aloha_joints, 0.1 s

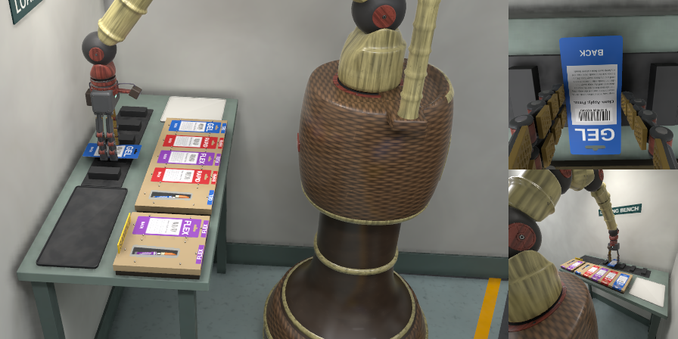R joints -3 46 24 72 0 38 4, 706 32 46, -1 0 -100, -2 -100 0, 65. Torso joints 237. Camera 339 1397 871, -1 -84 -54, -100 -1 3
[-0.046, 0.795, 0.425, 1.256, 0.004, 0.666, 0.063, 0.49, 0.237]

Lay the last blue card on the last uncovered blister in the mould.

[-0.067, 0.733, 0.437, 1.309, 0.004, 0.663, 0.084, 0.48, 0.237]
